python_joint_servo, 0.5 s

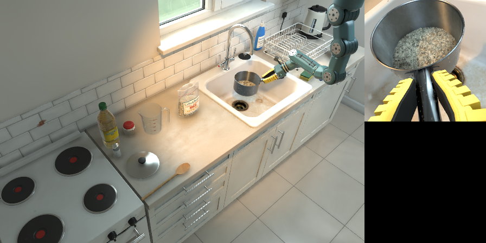R joints 105 -28 12 104 48 -68 105, 42 -305 970, 58 -52 -63, -67 -75 0, 18. Torso joints 631. Base. Camera 1436 574 2119, -45 -55 -70, -77 63 0
arm.servo_j([1.837, -0.495, 0.209, 1.810, 0.843, -1.186, 1.841])
arm.gripper.move(0.018)
torso.move(0.631)
base.move(0.000, 0.000, 0.000)

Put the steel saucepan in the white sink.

arm.servo_j([1.887, -0.241, 0.079, 1.429, 0.961, -0.973, 1.655])
arm.gripper.move(0.004)
